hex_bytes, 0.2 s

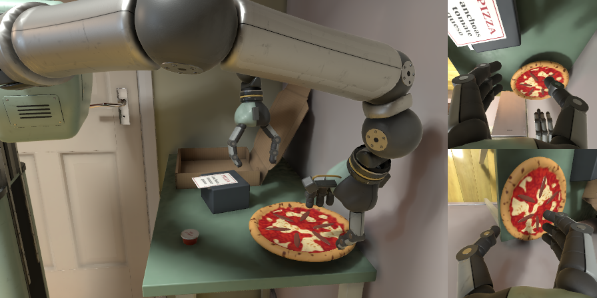R 206 319 557, -13 87 47, -23 -49 84, 74, tips 0 -49 145, 23 43 146, 0 43 146, -23 43 146. L 80 281 799, 5 97 -23, 99 -3 10, 75, tips 0 49 145, 23 -44 147, 0 -44 147, -23 -44 147. Base. Camera 440, 0 30 95, 100 0 0

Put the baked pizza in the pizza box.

8008008008008008006E38007B28008008037FF8008037FF8008037FF7BB87A8637F57604CC7D48007C17F98008577F38008577F38008577F3800800800
